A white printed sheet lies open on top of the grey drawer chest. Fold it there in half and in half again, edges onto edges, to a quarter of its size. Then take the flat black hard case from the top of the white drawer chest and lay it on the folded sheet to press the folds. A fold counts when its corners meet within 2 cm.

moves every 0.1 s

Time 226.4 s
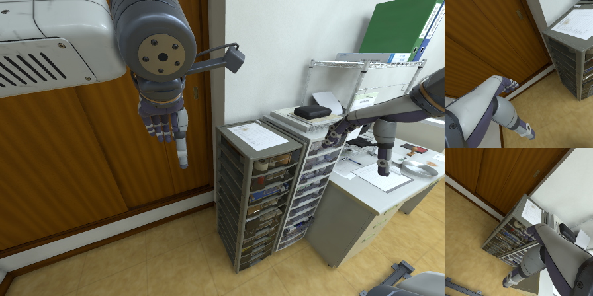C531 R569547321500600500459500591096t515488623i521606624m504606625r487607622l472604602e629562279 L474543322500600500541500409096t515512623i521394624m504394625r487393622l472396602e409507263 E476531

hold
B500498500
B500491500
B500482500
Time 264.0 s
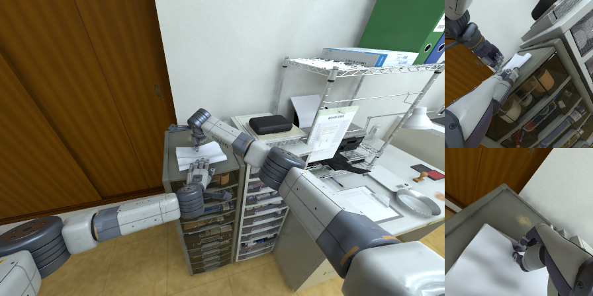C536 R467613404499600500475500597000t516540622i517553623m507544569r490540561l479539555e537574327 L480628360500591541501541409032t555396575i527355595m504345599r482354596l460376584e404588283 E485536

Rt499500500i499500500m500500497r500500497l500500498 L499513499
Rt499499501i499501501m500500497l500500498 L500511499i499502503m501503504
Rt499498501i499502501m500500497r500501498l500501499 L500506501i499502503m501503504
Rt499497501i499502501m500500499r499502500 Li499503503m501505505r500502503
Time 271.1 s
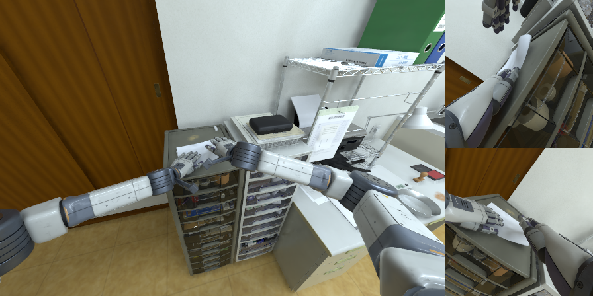C536 R497604370488594532468466588031t556603575i526643597m504654602r482645598l460620589e591585315 L461629374499592540468537413030t556396574i527356596m505347602r483355597l460376584e392577280 E485536

R500523499503500501500r500501499l501503497
R501533498504500502500r500501499
R501533498505500502500r500502498l500502497 Li499504505
R501530498t501500500r500502498 Li499505505
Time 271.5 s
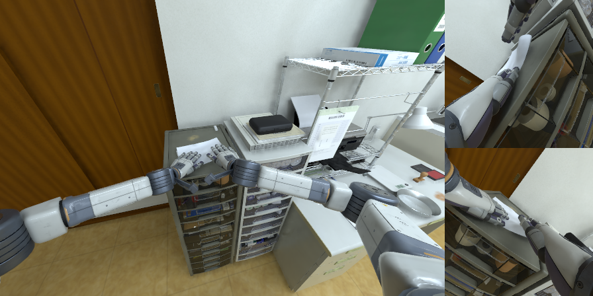C536 R497616369486592538469460586030t556604574i527644597m504654602r482645597l460622586e592591311 L461629374499592540468537413030t555396574i527356596m505347602r483355597l460376584e392577280 E485536

R501527497r500502498
R501525497e503508493 Lm499500500
R501524496l499502498e503507494 Li500505506
R501520497t499500500e502506495
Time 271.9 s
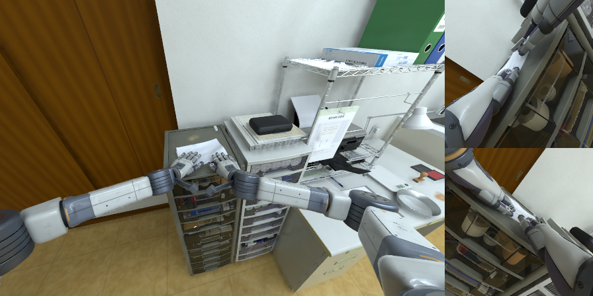C536 R498626367486592538469460586030t557604574i527644597m504654602r482646597l460622586e593595308 L461629374499592540468537413030t556396574i527356596m504347602r483355597l460376584e392577280 E485536

R501518498500500500500
R500513500l500502498
R500512500
R500508501
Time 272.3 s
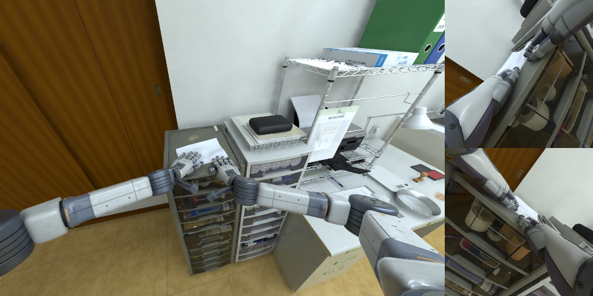C536 R498630367486591539469459586032t556604574i527645595m504655600r482646596l460624585e593597307 L461629374499592540468538413030t556396575i527356597m504347602r483355597l460376584e392577280 E485536

R500507501m501498501
R500501501m501497502r500500499
R500492501i500498502m501497502
R502481499i500498502m500497501
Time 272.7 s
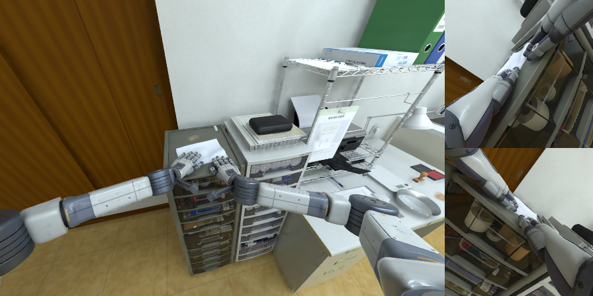C536 R498629367486591539469458585030t556604574i527644597m504653603r482645598l460624585e594597306 L461629374499592540468538413030t556396575i527356596m504347602r483355597l460376584e392577280 E485536

R506470495499499500500m500498500r500501498
R516472487501499501500m500501498r500501498e520483496
R526486479502499501500
R532497473502498501500 L498506499498502501500i500506506
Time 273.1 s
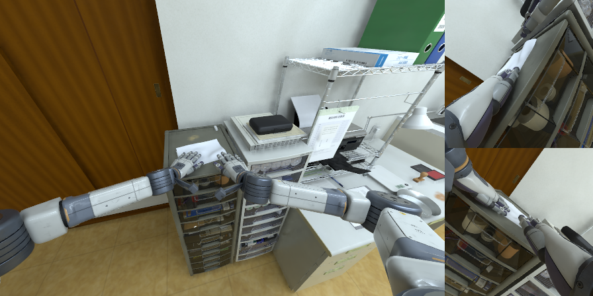C536 R505620360485590540468457584030t556604574i527643597m505653602r483642601l460624585e601591305 L462629374500592540468538413030t556396575i527356597m504347602r483355597l460376584e392577280 E485536

R533501472502498501500 L496506498498507502500
R533501472503498501500 L494506497498512502500
R532501472503498501500 L492507496498516502500t502501501
R529501474502498501500 L492507496498518502500
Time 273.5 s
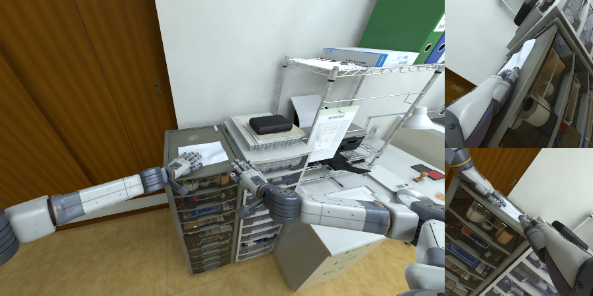C536 R518619349482588544466453581030t556604574i527643597m505653602r483642601l460624585e616586292 L460629373506592540453538420030t556396574i526356596m504347602r483355597l460376584e389574278 E485536

R524501479502499501500 L492507497498519502500
R517502487501499500500 L493507498498519501500i502506506
R508502495 L494507499498519501500t503502501
L495507500498519502500
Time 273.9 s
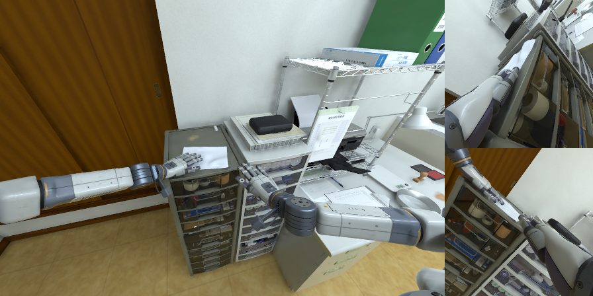C536 R524620344481587545466451580030t556604574i527643597m505653602r483642601l460624585e623580285 L458629373516591537437538432030t556396574i525356596m504347602r483355597l460376584e389559281 E485536

L494505502499519503500i503506507
R500500501 L494505502499519503500e534469519
L496505501498519503500e527489515
L498506500498520503500e523499512
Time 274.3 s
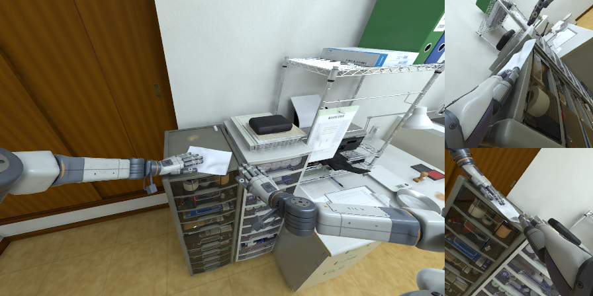C536 R524620344481588544466452581030t556604574i527643597m505653602r483642601l460624585e623580285 L456629374525591532420538453030t556396574i527357597m504347602r483355597l460376584e401545288 E485536

L499506500498520503500t502501501e520507511
L501506500498518503500t501501501e515513509
L502507501499515503500e511516506
L502507500499511502500e509514505
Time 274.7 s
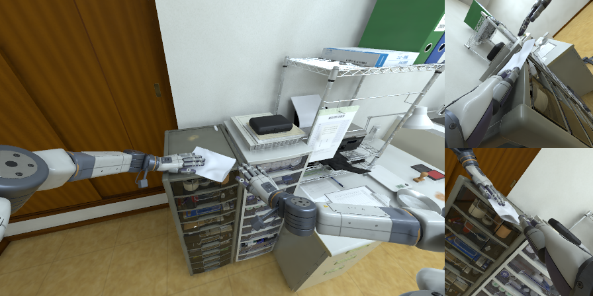C536 R524620344481588544466452581030t556604574i527643597m505653602r483642601l460624585e623579285 L456628374530592526412537471030t556396575i526356597m504347602r483355597l460376584e406549291 E485536

L502507500499508502500e507513504
Re500497501 L501506499499505503500t501501501i503506506
hold
hold
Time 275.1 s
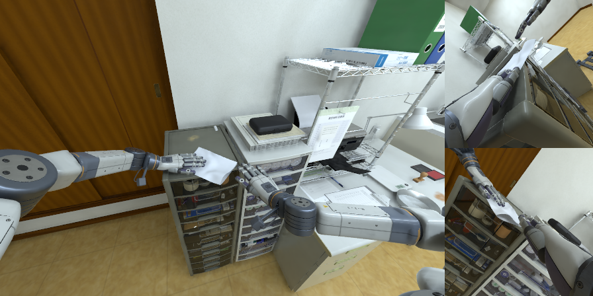C536 R524620344481588545466452580030t556604574i527643597m505653602r483642601l460624585e623579285 L457629374532592523410537477030t556397575i527356597m504347602r483355597l460376584e408552292 E485536

L501507499500501502500
hold
hold
Lt500501501
hold
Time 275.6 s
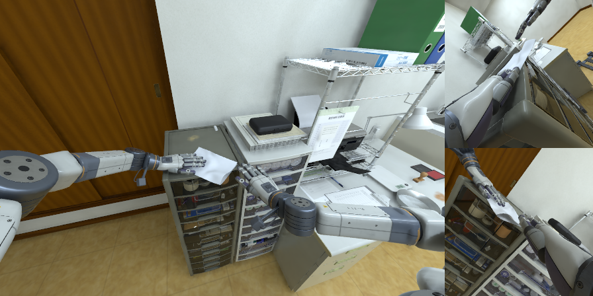C536 R524620344481588544466452581030t556604574i527643597m505653602r483642601l460624585e623579285 L457629374533592523410538477030t556397574i526356597m504347602r483355597l460376584e408552292 E485536

hold
R501500501 Lt500500501
Lt499500501
Li503506506
hold
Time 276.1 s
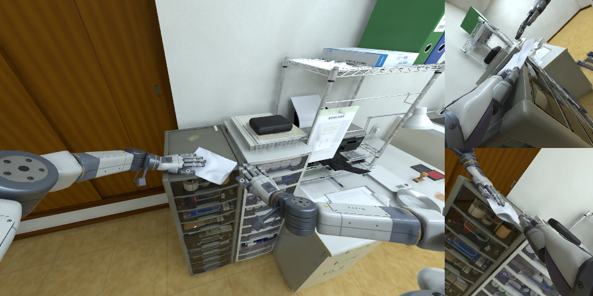C536 R524620344481588544466452580030t556604574i527643597m505653602r483642601l460624585e623579285 L457629374533592523410538477030t556396574i526356596m504347602r483355597l460376584e408552292 E485536

hold
R492500508499497499500 Lt498500501
R484499516497493499500
R476497525496488498500 L500506500t497500501i503506507
